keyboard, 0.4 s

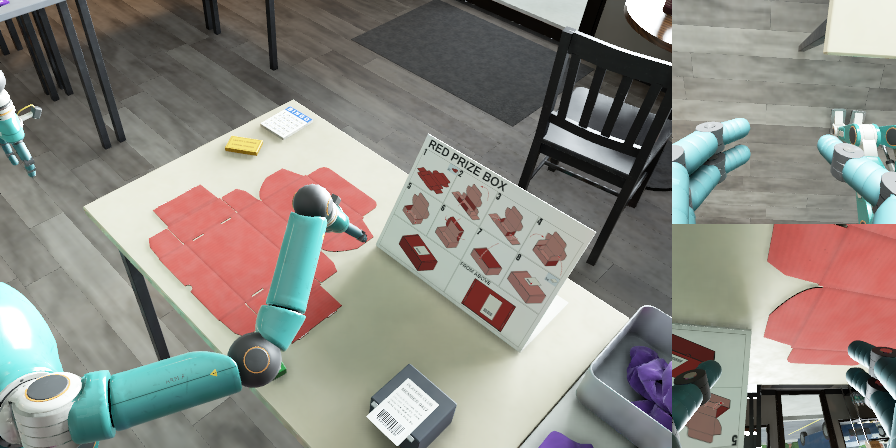R 22 979 942, 23 82 53, -87 -7 48, 98, tips 0 -58 146, 12 57 147, -12 57 147. L -734 967 1129, 0 100 0, 69 0 -72, 52, tips 0 35 146, 12 -34 146, -12 -34 146. Base. Camera 1913, 1 72 70, 100 -2 0

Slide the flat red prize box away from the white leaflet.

B -3 37 0.2
